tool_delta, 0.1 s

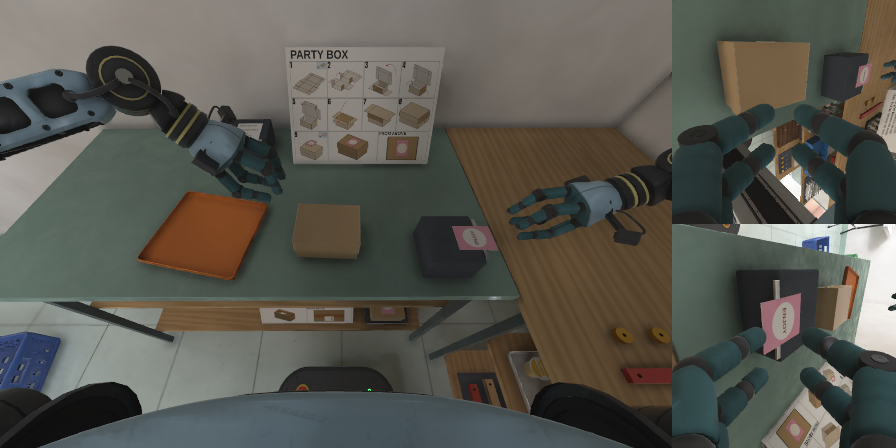R 366 387 280, -82 57 -1, -57 -82 -1, 26, tips 19 -21 131, 19 21 131, -19 21 131, -19 -21 131. L -116 313 310, 64 77 -2, 77 -64 -3, 14, tips 18 15 131, 19 -15 131, -19 -15 131, -19 15 131. Base. Head 0 54. Camera 511, 0 81 58, 100 0 0

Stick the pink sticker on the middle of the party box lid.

R501494509500500500499t500499500i500500500m500501500 L500500500500500500501t500500499i500500500m500499500r500501500 B500500500 E501500
